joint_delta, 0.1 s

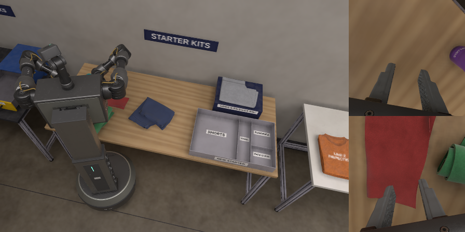R joints 86 11 -123 123 -66 -30 109, 383 -126 87, 17 0 -99, -99 -1 -17, 36. L joints 88 12 -126 125 -63 -32 110, 382 142 85, 18 0 -98, 98 1 18, 36. Torso joints 831. Base. Camera -993 -372 1681, 57 -14 -81, -18 -98 5

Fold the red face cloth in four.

R505499503497501510480500
